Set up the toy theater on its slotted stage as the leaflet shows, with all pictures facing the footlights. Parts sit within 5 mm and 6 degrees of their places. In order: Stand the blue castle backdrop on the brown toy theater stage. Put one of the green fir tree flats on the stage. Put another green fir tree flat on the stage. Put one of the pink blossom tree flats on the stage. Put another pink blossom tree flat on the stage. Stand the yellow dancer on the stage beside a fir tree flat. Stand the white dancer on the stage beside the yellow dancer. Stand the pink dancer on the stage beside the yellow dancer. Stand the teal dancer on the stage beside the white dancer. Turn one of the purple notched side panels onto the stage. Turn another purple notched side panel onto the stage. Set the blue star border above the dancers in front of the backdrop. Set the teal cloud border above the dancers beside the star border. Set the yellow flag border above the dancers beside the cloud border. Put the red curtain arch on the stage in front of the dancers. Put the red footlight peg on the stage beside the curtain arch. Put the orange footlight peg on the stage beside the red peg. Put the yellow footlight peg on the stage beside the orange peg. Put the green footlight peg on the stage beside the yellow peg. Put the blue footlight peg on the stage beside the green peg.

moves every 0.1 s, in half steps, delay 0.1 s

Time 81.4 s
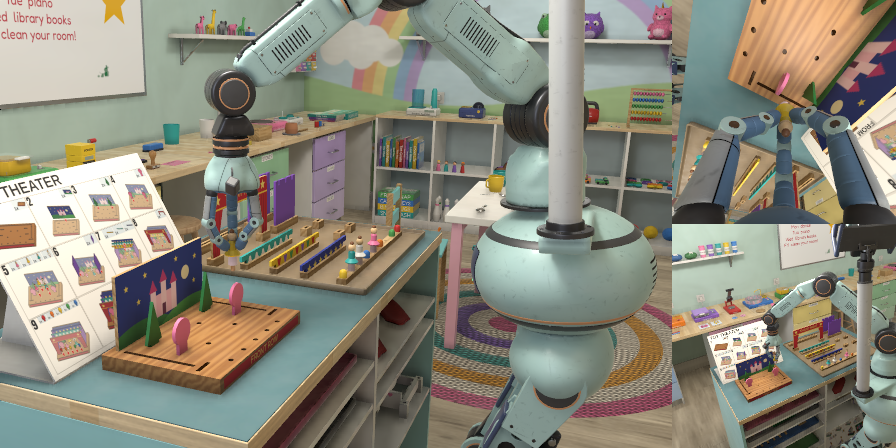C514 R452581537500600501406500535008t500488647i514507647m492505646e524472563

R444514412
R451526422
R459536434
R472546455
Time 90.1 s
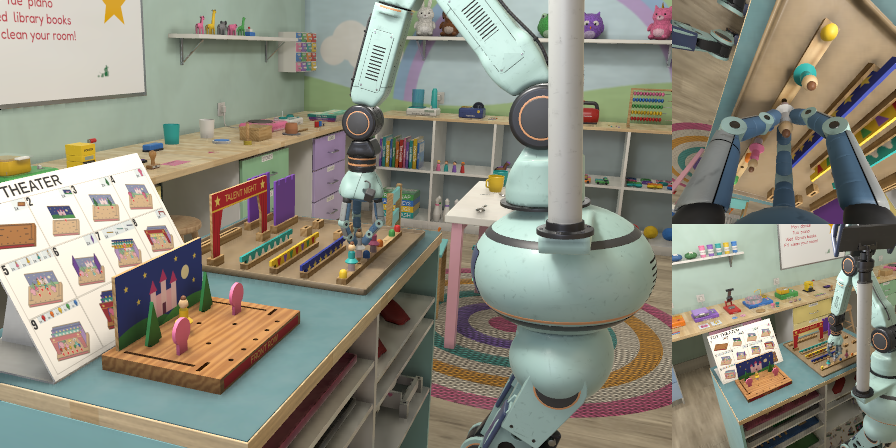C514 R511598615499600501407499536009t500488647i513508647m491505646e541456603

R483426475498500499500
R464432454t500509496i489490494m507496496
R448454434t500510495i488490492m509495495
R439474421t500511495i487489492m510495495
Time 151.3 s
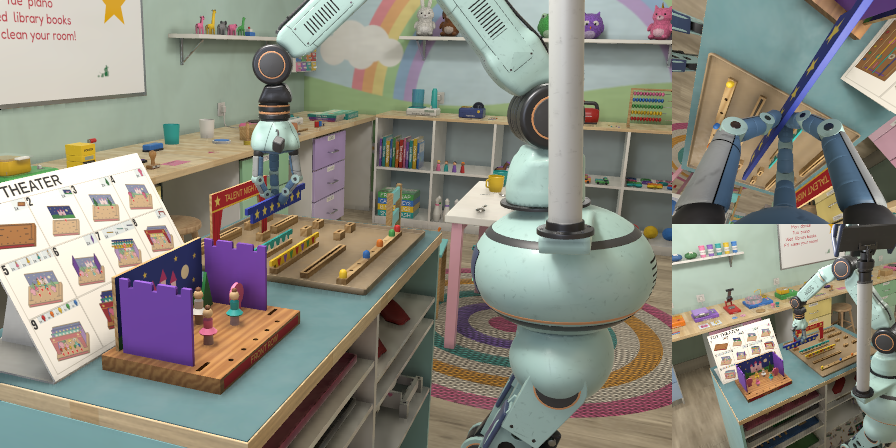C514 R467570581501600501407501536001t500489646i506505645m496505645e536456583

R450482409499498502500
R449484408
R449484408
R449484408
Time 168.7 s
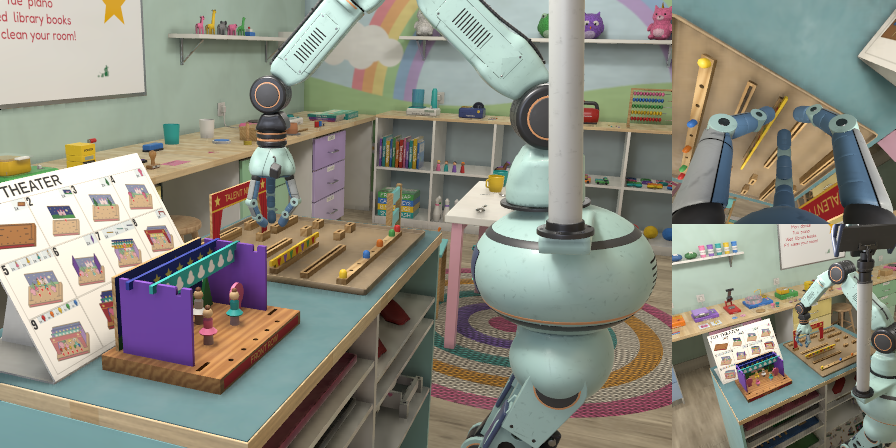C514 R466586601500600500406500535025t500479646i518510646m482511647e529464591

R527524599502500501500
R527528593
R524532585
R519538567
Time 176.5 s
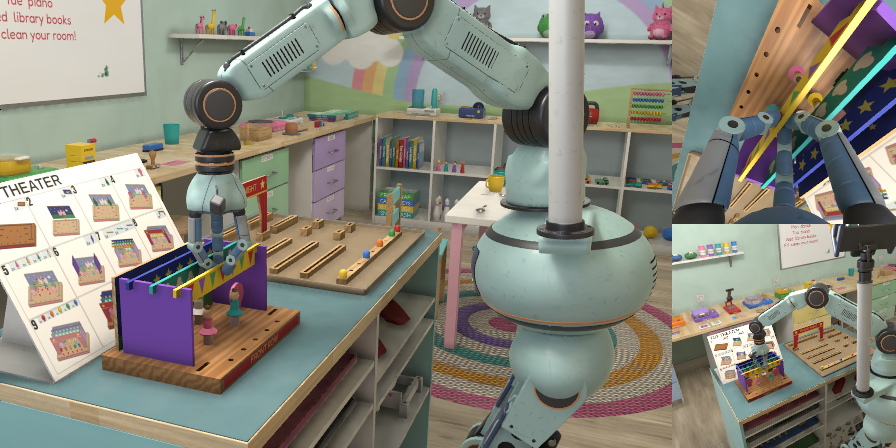C514 R452583513502600497406502533003t500487646i505505646m492505645e521482550

Rt500489500i514507500m491505501
Rt500490500i515507501m491505502
Rt500495500i511505501m492504502
Ri505501501
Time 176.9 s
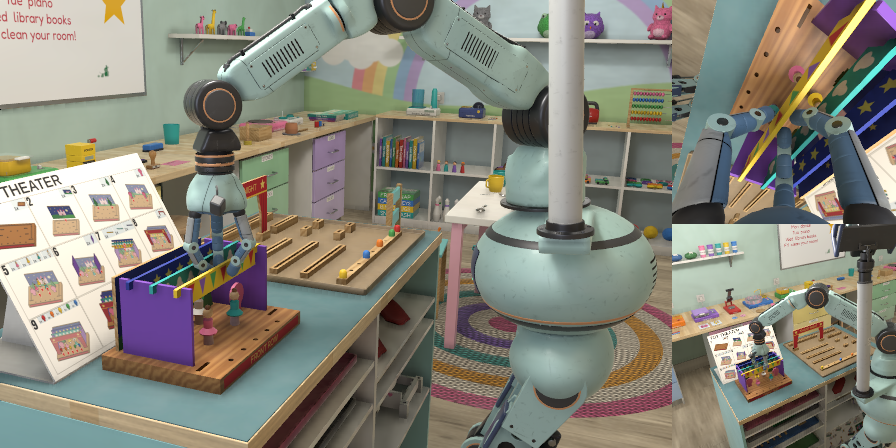C514 R452584513502600497406502533023t500477646i515510646m485509645e521482550

Rt500501500
R500496500
R500484500m499501500
R500468504
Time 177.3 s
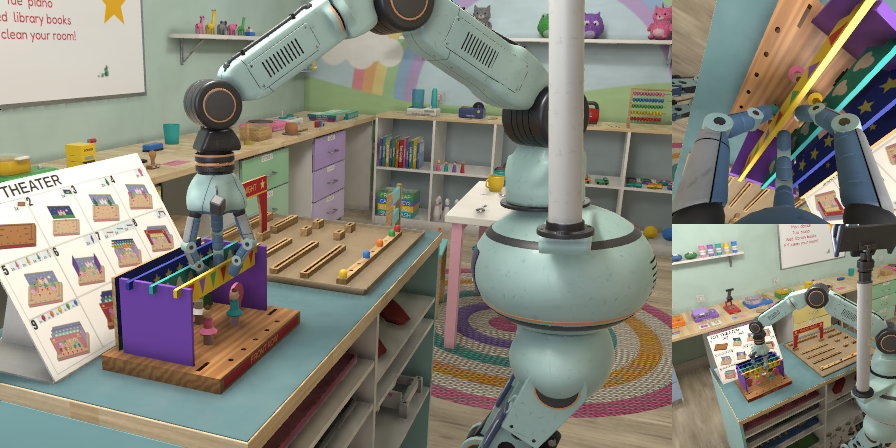C514 R452583513502600497406502533030t500476646i520512647m481511647e521482550

R499460523
R497458547
R495468576
R493480597
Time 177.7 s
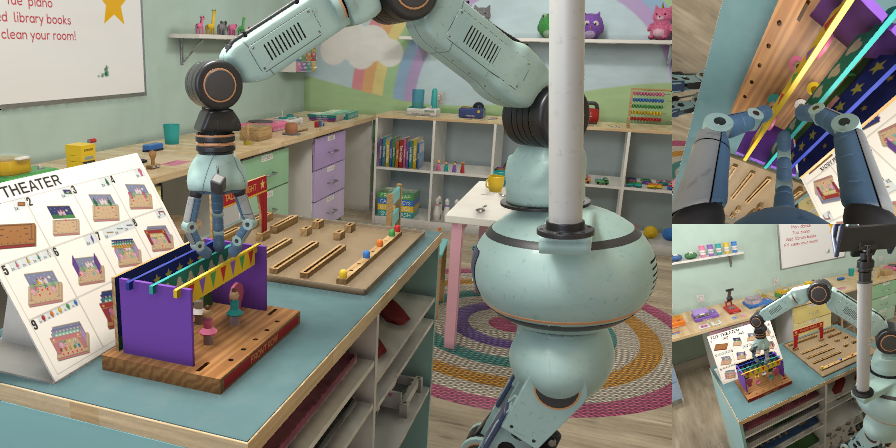C514 R452575518501600497406502533031t500476646i520511647m480512647e523476554

R491488605502502501500
R492492608
R492492608
R492492608
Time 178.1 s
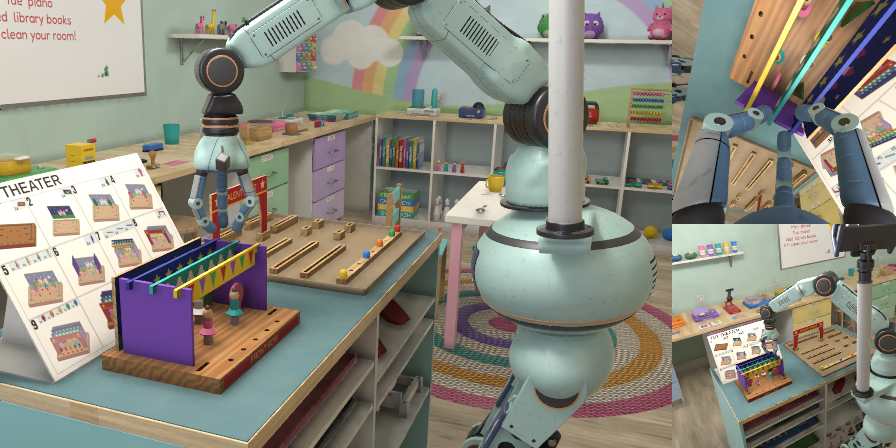C514 R450572541501600497406502533031t500476646i520511647m480512647e524470565

R491494610
R492492608502502501500
R492492608504502502500
R492492608
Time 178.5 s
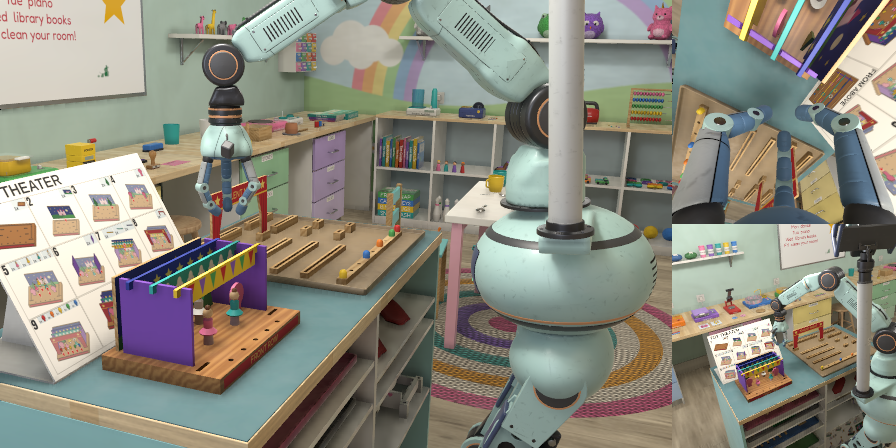C514 R448570565500600498406501534031t500476646i520511647m480512647e524468576

R490492607
R490492607
R493492606502502501500
R492492608
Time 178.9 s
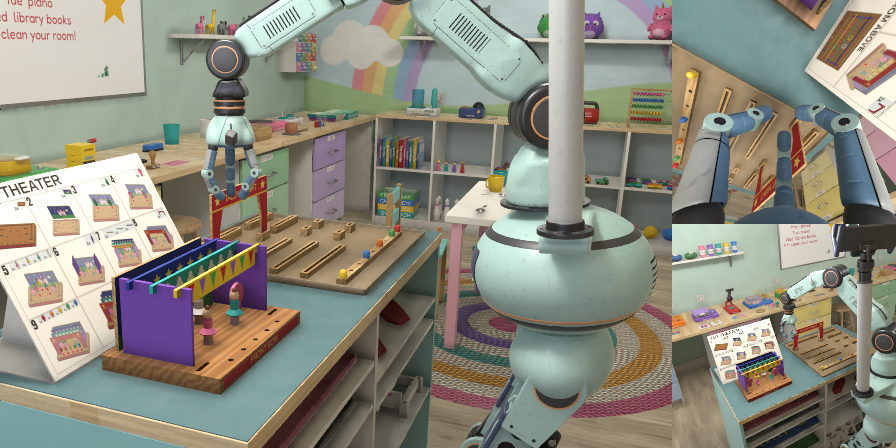C514 R446569589500600498406500534031t500476646i520511647m480512647e524468587

R492492608504500502500
R492492608
R490490607
R491492605502502501500
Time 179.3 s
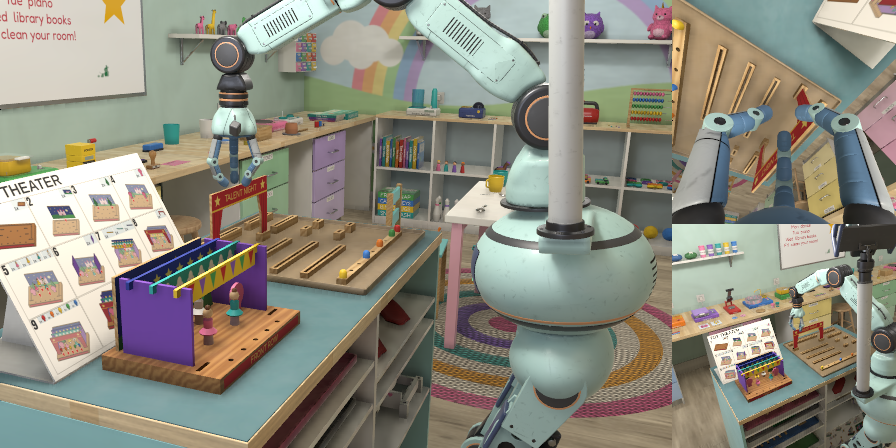C514 R445567613499600500406499535031t500476646i520511647m480512647e524470597

R493494602
R494498593
R494506578
R494516559
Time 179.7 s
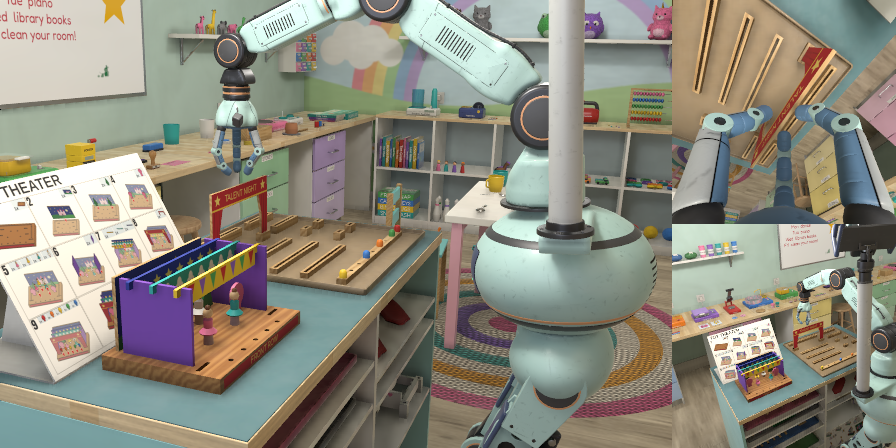C514 R443565635499600500407499536031t500476646i520511647m480512647e522477607

R496524533
R499526513
R499518502
R500506500
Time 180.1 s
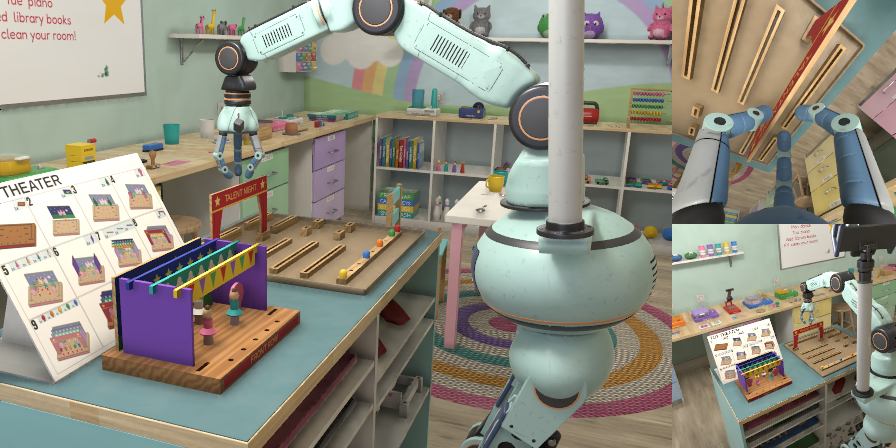C514 R442570644499600501407499536031t500476646i520511647m480512647e520482612

hold
hold
R500516500t500504500i496498500m504497500
R500532500
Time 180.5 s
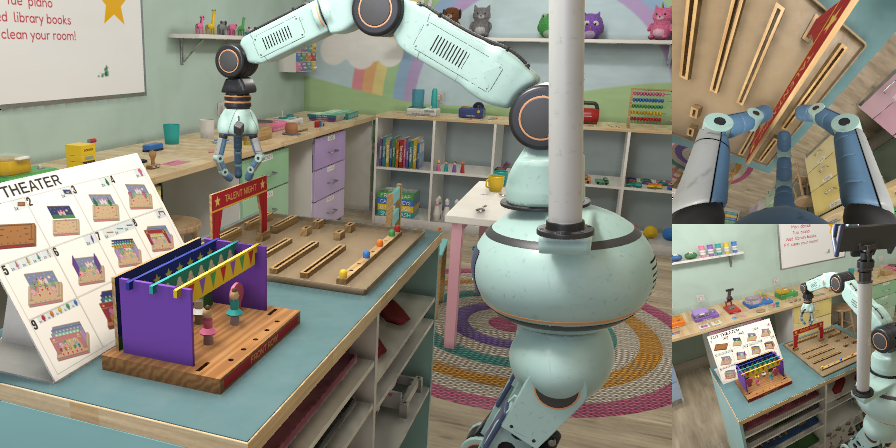C514 R442571644499600501407499536030t500476646i520511647m480512647e520482612

R500538500t500504500i496498500m504497500
R502534501t500504500i496498500m505498500
R499528502t500504500i496498500m505498500
R500520500t500504500i496498500m505498500
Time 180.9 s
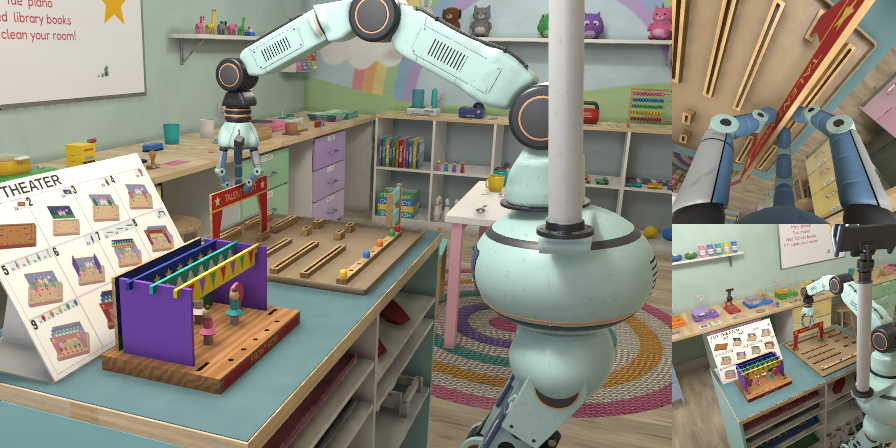C514 R443579644499600501407499536019t500482646i516509647m485509647e518485612

R500512500t500504500i495497500m505497500
Rt500504501i495497500m504497500
Rt500504501i495497500m505497500
Rt500499500i495497500m505497500
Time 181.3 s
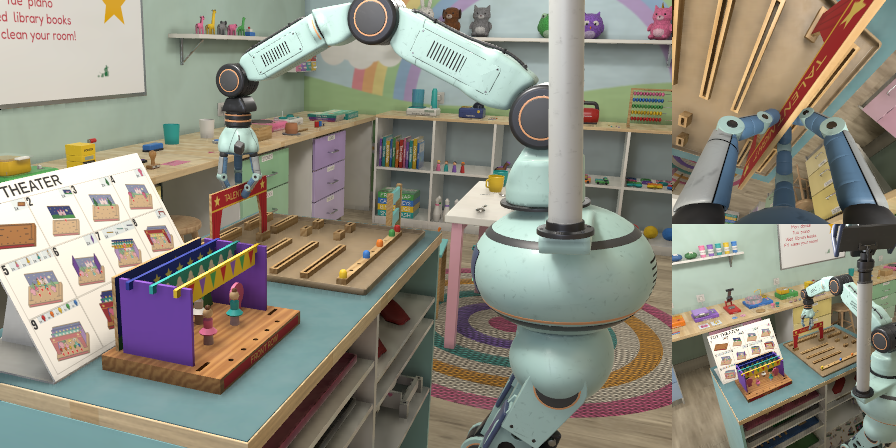C514 R442581644499600501407499536009t500486647i511506647m490506647e518486613

Ri500500499m506496499
Rt500508497i494496496m506495496
Rt500518492i483490488m516490487
R500496500t500525486i474485480m524485478
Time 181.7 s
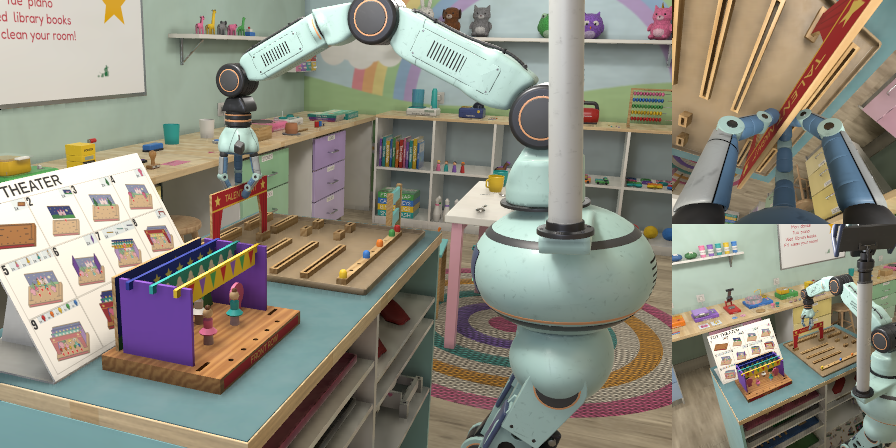C514 R442581644499600501407499536003t500487647i508505646m495504647e518486613

R500484500t500525485i474484478m526483476
R500466500t500523486m525484478
R502448496t500524486
R502432490
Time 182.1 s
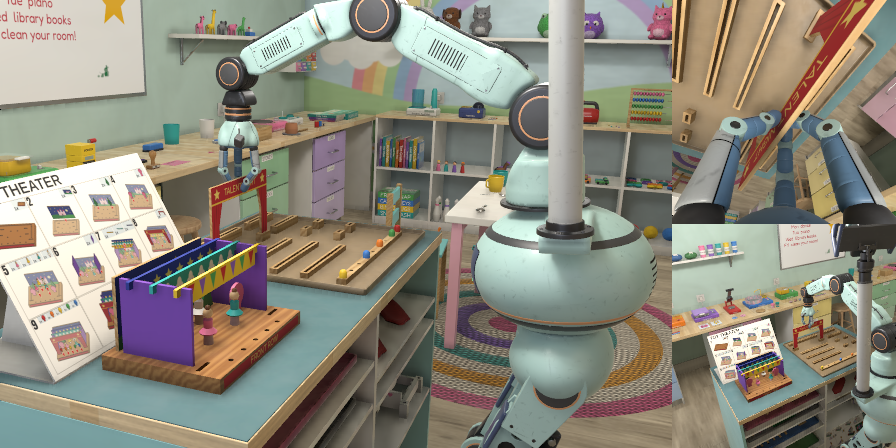C514 R443576644499600501407499536001t500489647i506505645m495505646e519485612

R503420473
R506416452501500498500t500523485
R509424430
R513436416
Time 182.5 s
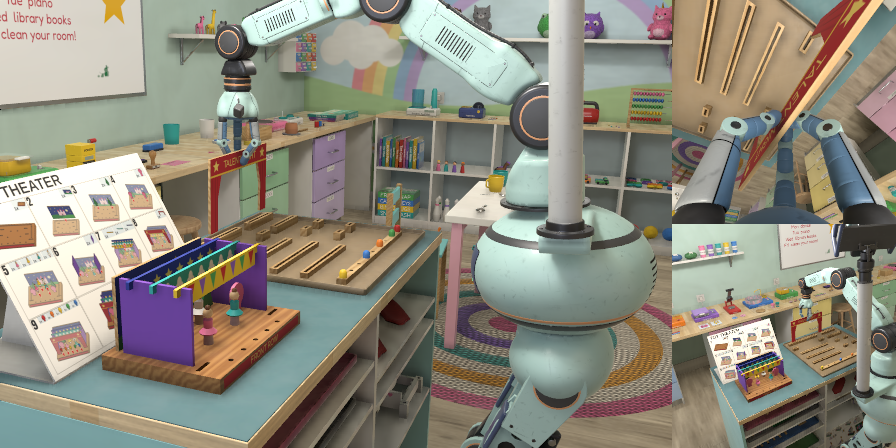C514 R444559636499600501407499536001t500489647i506505645m496505646e523476608

R514450408
R514458403
R513466401
R514470399500500500500
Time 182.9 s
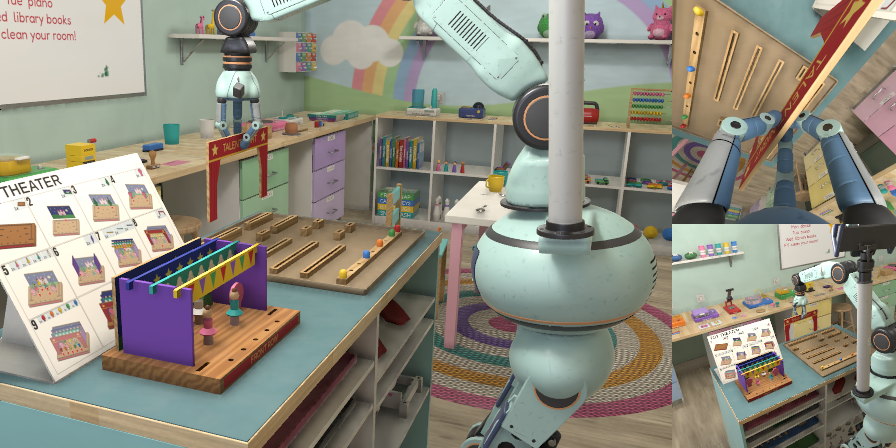C514 R447548615499600502407499536001t500489646i506505645m496505646e529465598

R514474397
R514474397
R514474399
R512472398
